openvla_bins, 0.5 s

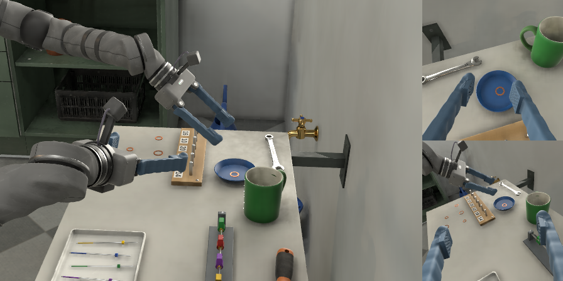R -113 20 1053, 39 -10 92, 90 26 -35, 124. L 21 -27 1371, 73 66 16, -41 61 -68, 54. Camera 763, 2 -87 -49

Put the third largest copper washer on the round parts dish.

128 128 128 128 128 128 255 128 127 128 128 128 128 124
